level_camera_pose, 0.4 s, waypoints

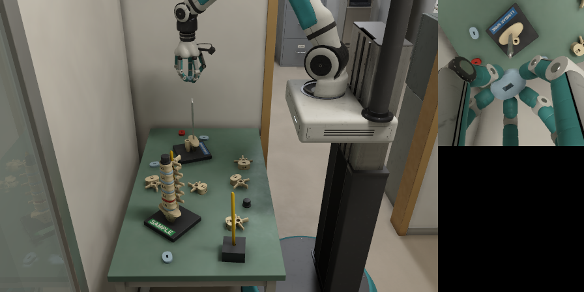R -119 583 1513, 0 100 0, -96 0 -27, 26, tips 0 -28 147, 28 -10 146, 11 14 145, -11 14 145, -27 -10 146. Base. Camera 1679, 0 51 86, 100 0 0
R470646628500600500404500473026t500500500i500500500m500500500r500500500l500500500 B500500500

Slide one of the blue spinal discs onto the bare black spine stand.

R471653627499600500404499471012t500509496i490502496m499493497r500496499l510500496
